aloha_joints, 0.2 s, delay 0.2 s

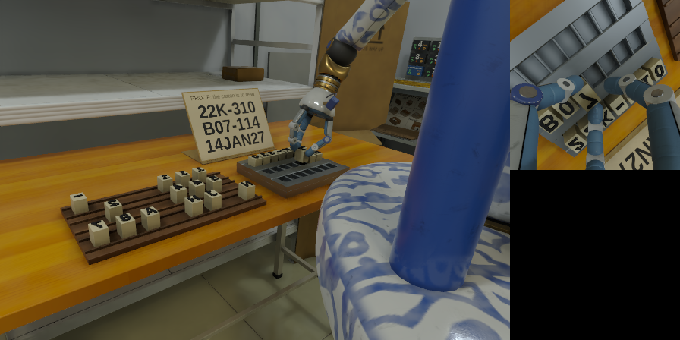R joints 11 53 27 89 0 53 -56, 519 154 71, -24 33 -91, 45 87 20, 28, tips 0 -23 146, 17 10 145, -20 12 147. Torso joints 519. Base. Camera -266 293 315, 93 -3 -37, -2 -100 5
[0.185, 0.929, 0.474, 1.548, 0.001, 0.919, -0.984, 0.20, 0.000, -0.023, 0.146, 0.017, 0.010, 0.145, -0.020, 0.012, 0.147, 0.519, 0.000, 0.000, 0.000]

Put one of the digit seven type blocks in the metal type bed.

[0.177, 0.965, 0.465, 1.542, -0.006, 0.888, -0.989, 0.09, 0.000, -0.020, 0.145, 0.017, 0.011, 0.145, -0.017, 0.009, 0.145, 0.519, 0.000, 0.000, 0.000]
